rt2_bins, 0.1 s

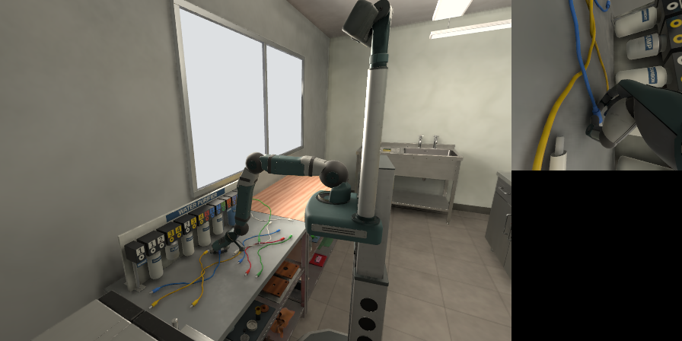R 644 -15 1, 31 -44 -84, 82 58 0, 1, tips 18 35 106, 19 59 107, 7 44 68. Base. Camera -1 1002 768, 36 -90 -25, -93 -37 -4

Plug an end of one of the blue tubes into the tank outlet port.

0 126 128 134 128 128 128 255 128 128 128 128 128 128 128 128 127 128 128 128
